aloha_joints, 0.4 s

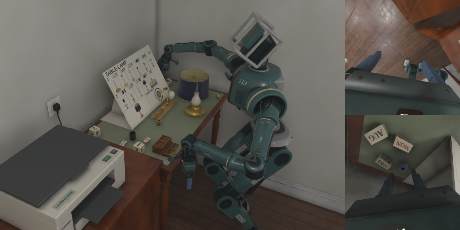R joints 87 76 -106 47 116 -62 134, 447 -679 790, 31 5 -95, -19 98 -1, 45. L joints 43 58 -53 107 67 -92 41, 418 302 740, 0 1 -100, 0 -100 -1, 110. Torso joints 292. Base. Camera 696 1529 1885, -13 -83 -54, -99 13 4
[0.756, 1.014, -0.931, 1.872, 1.163, -1.608, 0.717, 1.00, 1.525, 1.331, -1.857, 0.825, 2.019, -1.089, 2.334, 0.41, 0.292, 0.000, 0.000, 0.000]

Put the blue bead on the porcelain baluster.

[0.756, 1.014, -0.931, 1.872, 1.163, -1.608, 0.717, 1.00, 1.388, 1.247, -1.840, 0.724, 2.122, -1.014, 2.274, 0.41, 0.292, 0.000, 0.000, 0.000]
